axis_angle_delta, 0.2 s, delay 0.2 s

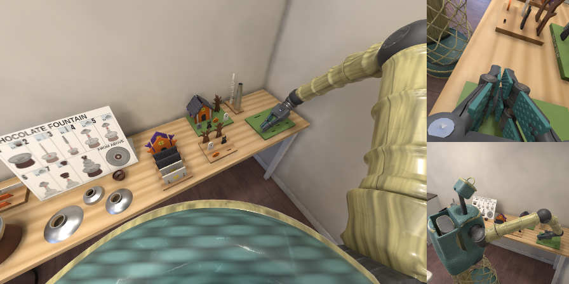R 741 -307 60, -38 70 -60, 88 48 0, 5. Base. Head -1 51. Camera 126 -2 696, 63 -1 -78, -2 -100 0

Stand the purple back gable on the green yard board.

position: 0.0 0.0 -0.2; rotation: -0.17 -0.99 0.00 0.1; gripper: 4.0
base: 0.0 0.0 0.0
